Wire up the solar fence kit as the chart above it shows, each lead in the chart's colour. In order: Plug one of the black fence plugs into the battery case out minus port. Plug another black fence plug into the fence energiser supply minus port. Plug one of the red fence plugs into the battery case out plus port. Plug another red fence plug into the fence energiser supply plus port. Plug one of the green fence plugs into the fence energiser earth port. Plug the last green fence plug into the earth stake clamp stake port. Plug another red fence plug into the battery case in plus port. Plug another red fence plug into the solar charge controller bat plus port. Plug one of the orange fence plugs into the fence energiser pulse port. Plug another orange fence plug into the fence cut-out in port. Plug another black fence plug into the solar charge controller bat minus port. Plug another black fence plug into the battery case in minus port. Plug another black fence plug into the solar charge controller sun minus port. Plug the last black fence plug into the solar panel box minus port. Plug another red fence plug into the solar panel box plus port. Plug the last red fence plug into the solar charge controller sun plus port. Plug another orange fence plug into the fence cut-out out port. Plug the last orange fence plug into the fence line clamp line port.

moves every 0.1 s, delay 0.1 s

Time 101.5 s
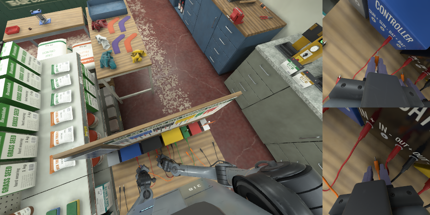C569 R493764230467593515539500592023e578652219 L459748213471593521559500580011e440642145

R496507502
hold
R500502501
R500501501500500500477
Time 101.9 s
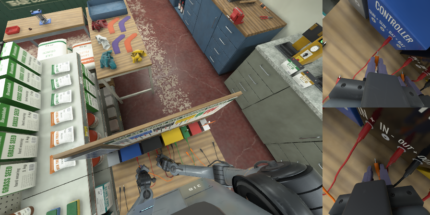C569 R492765230467593515539499592023e576652219 L459748213471593521559500580011e440642145

hold
hold
hold
hold
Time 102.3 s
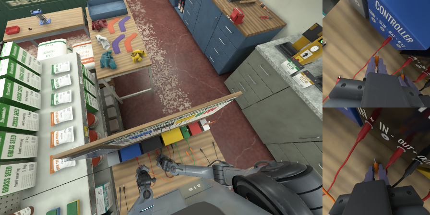C569 R492765230467593515540499592011e576652219 L459748214471593521559500580011e440642145

hold
R499500498 L500499500
R496497489 L502495498499503499500
R493493478 L505491496499505499500
R494486473 L506489494499506498500
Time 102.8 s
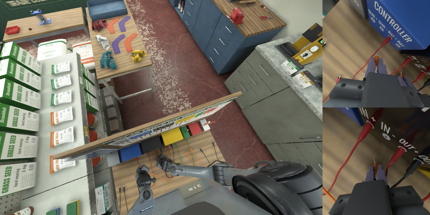C569 R491764227467593515539499592011e576652217 L459747213473594522562500579011e439641144

R500478476 L507487494498507498500
R508467485500501500500 L508485493498508498500
R514460491500503499500 L509484493498509498500
R517465495499509498500 L509484493498510498500
